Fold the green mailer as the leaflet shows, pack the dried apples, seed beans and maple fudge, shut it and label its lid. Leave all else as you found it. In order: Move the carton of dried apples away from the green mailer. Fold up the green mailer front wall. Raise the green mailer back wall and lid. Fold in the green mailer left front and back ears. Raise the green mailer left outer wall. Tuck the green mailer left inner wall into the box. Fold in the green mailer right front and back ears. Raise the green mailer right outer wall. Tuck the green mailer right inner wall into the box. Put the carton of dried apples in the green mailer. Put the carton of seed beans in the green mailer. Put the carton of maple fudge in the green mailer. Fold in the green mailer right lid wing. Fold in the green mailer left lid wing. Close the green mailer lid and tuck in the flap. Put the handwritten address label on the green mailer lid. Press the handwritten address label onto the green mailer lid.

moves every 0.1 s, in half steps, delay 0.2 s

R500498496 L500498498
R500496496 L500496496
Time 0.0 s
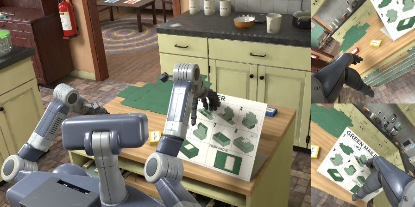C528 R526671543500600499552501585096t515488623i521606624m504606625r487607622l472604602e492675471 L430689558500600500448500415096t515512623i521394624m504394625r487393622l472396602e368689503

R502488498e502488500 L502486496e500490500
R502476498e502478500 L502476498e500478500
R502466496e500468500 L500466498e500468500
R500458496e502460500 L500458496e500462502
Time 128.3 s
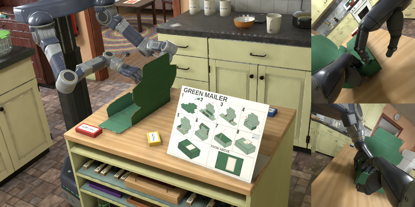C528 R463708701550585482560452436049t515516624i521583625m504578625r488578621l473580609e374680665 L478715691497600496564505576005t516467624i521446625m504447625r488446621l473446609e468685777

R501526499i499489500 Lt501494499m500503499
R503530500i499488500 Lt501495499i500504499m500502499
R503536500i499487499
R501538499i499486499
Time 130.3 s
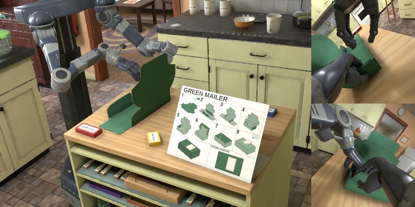C528 R458696688543590492565463434036t515524624i521577625m504572625r488573621l473575609e361673653 L478716691496600495565506576003t517465623i521447625m503447625r488447621l472447609e468685777

R477498391519492512500t500499500i500498500m500501500e415460469 Lm503513493
R478498393519492512500e429456476
R478498393522492512500m500503501e443454482
R478498393522492512500e457454485
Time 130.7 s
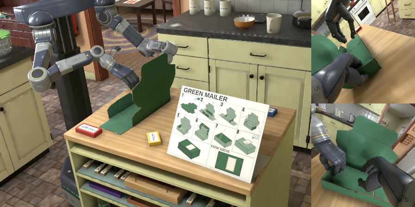C528 R454695668535593507572478434022t516533622i521569624m504570624r488573621l473575609e347667648 L478716691496600495565506576003t516464623i521447625m502447625r488447621l472447609e468685777

R478500393522492512500
R477500394522494512500
R478500396521494511500
R478504398519494512500
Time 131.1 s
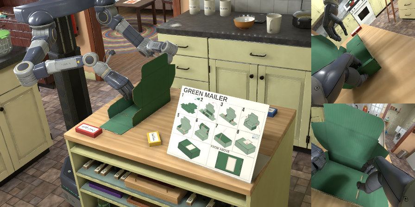C528 R448695645525594524577496436036t515522624i521573625m504573625r488573621l473575609e336657644 L478716691496600495565506576002t516464623i521447625m501447625r488447621l472447609e468685777

R493514409519496512500
R513524426517498509500
R540532466e565498500 Lm504514492r500503499l499500500
R558536507e558502504
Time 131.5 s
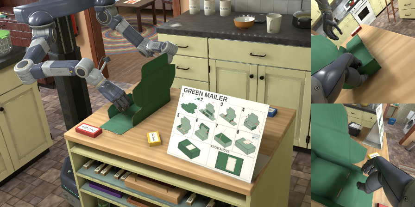C528 R444696623516590540579512440036t515521624i521573625m504573625r488573621l473575609e341655643 L478716691496600495565506576003t516465623i521447625m501448625r488447621l472447609e468685777

R543524518 Lm504512494l501501500
R517510509500502500500 Lr501504498
hold
Lm498513493
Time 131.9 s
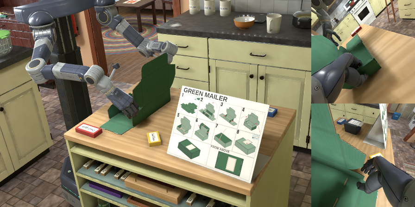C528 R453702621514589544579516441036t515521624i521573625m504573625r488573621l473575609e352655644 L478716691496600495565506576003t517464623i521447625m503447625r488447621l472447609e468685777

R499502501
R500524500 Lm497514492
R499546499497498500500
R479540516494498497500
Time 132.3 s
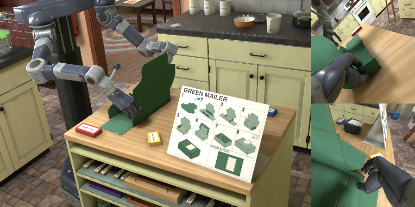C528 R453703621515589544579516440036t515521624i521573625m504573625r488573621l473575609e352655644 L478716690496600495565506576003t517464623i521447626m506447625r488447621l473447609e468685777

R457518536490498495500e432518503
R452504554485498492500 Lm497515492l501501499
R464502571481498491500
R492502580481500491500i501498500
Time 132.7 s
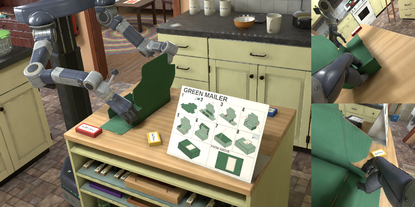C528 R449710624516590540579512441037t515521624i521574625m504573625r488573621l473575609e345660645 L478716690496600495565506576003t517464623i522447626m508447625r488447621l473448609e468685777

R516502580481500491500i501497500 Lt506460476m501512493l502501500
R539502570481498491500e518516505
R556504555481498488500e539518505
R569504531482500489500i500499500
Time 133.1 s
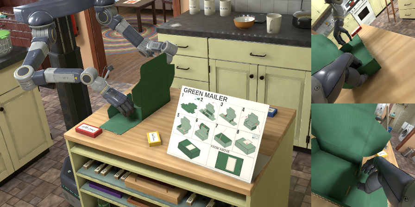C528 R446710639523594526580497440037t515521624i521573625m504573625r488573621l473575609e335664647 L478716690496600495565506576003t516464623i521447625m503447625r488447621l473447609e468685777

R572504510485500492500 Lt505460477m502512494l499500500
R547502501490500495500
R517496501i500501500
R497466511
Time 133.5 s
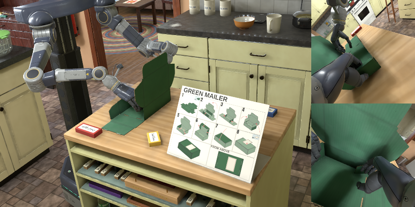C528 R460711646529595513579484441035t515521624i521571625m504572625r488573621l473575609e346668648 L478716691496600495565506576002t517464623i521446626m503447625r488448620l474448609e468685777

R483434520501500499500i500501500e491472487
R455438501508500500500
R426462473518498502500
R411480456524498503500 Lm501512493r500502500l500501500
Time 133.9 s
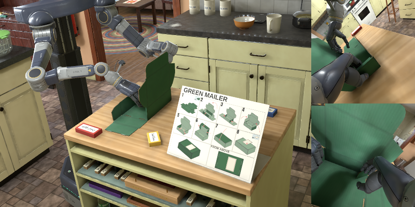C528 R461704648531594512579482442036t515521624i521572625m504572625r488573621l473575609e346665647 L478716690496600495564506576002t518464623i521446626m504448625r488449620l473447609e468685777

R406484456524498500500
R405494476520498498500e413500520 Lm500513492
R409506499514498498500e414510530 Lm498516490r500503499l500501500
R424522512509498498500e429524538
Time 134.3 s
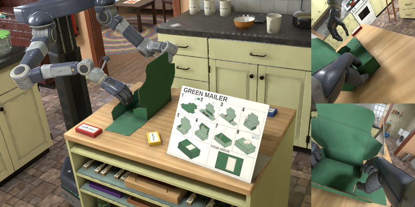C528 R443698641530592526580491440036t515521624i521572625m504573625r488573621l473575609e329662647 L478716690496600495564506576002t519464623i521446626m508448625r488449620l473448609e468685777

R444538519506500497500e447532540 Lm501512493
R471552513503500497500e472532531 Lm502510495r501503499l500501500
R494558500 Lm500512493
R519538480500500503500 Lm498517490
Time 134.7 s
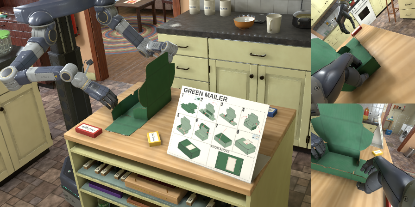C528 R426704643533588534580493440036t515521624i521572625m504573625r488573621l473575609e311669657 L478716690496600495564506576002t518464623i521446626m507448625r488450621l473449609e468685777

R541510465498500504500 Lm500513492l500501500
R555496469495500507500 Lm502508496
R565496482495500510500e571472459 Lm502509495
R567496499497500511500e577470462
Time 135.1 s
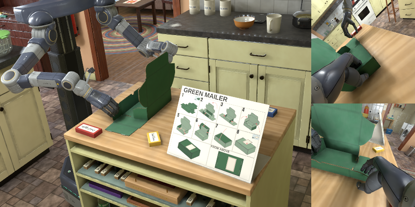C528 R431710638531589533580494440036t515521624i521572625m504573625r488573621l473575609e320669653 L478716690496600495564506576002t518464623i521446626m503448625r488450621l473450609e468685777

R566496516498500513500e576472471
R559500535501500516500e577476478 Lm501512493l500501500
R552502548502500517500e574476484
R536504560505500520500t503503500 Lm499512493r500502499
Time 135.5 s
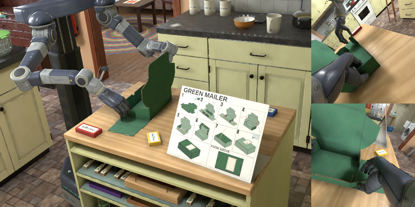C528 R445710638522592532581501441038t513519624i521572625m504573625r488573621l473575609e336663646 L478716690496600495564506576002t519464623i521445626m505449624r489451620l473451609e468685777

R520506566505500523500t503503500 Lm497515490
R498506566506500522500t503503500
R483508562506500519500t501501500 Lm498514491
R484506539504500513500t499500500 Lm500510495
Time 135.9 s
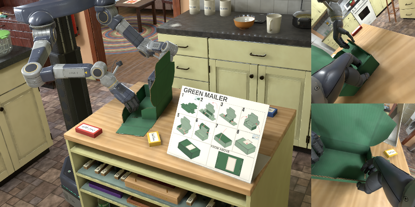C528 R451711649509593535580514441037t515521624i521572625m504573625r488573621l473575609e346659645 L479716690496600495564506576002t521464623i521446626m507450624r489453619l472452609e468685777

R495498513t499499500 Lt500461478m500508496
R503474489499500496500e500482494
R510450475498500491500 Lm499512493
R507440466496500490500 Li497527486m501507496
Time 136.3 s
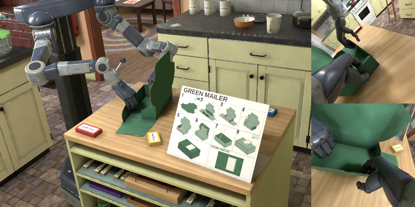C528 R449711658501593538578523442036t515522624i521572625m504573625r488573621l473575609e349658644 L478716690496600495564506576002t521464623i521445626m506449624r489453619l472452609e468685777

R502446463496500487500 Lt500461478m501505497
R487458453495500483500
R473472444495500480500e443510503 Lt499461478m501508496r500501500
R465480440497502479500e436514507
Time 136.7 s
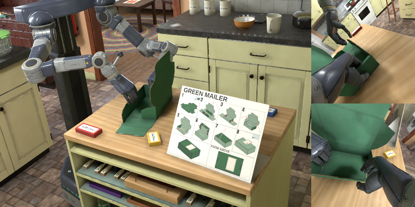C528 R450700651508593535579516441036t515521624i521572625m504573625r488573621l473575609e346654643 L478716690496600495564506576002t520464623i522445626m504450624r489453619l472452609e468685777

R466482442497502479500
R478490464498500486500 Lm500509495r500502499
R491496487497500494500
R500500500
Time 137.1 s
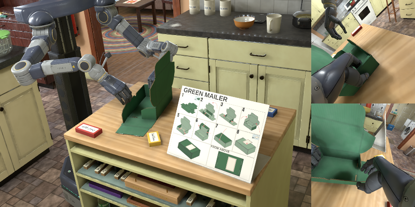C528 R444695638523592532580501440036t515521624i521572625m504573625r488573621l473575609e333657644 L478716690496600495564506577002t520464623i522445626m505449624r488454619l472452609e468685777

Lt498461478m501507496
hold
hold
hold
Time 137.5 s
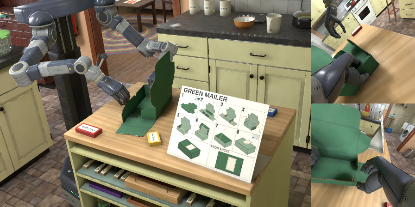C528 R443694637525592531580498440036t515521624i521572625m504573625r488573621l473575609e331658645 L478716690496600495564506577001t520464623i522445626m504450624r488454619l472452609e468685777

R501500501 Lt497461478m500508495
hold
hold
R512500492501494501500 L497510503t497461478m501506496r501502499
R522498485501490501500 L499504501
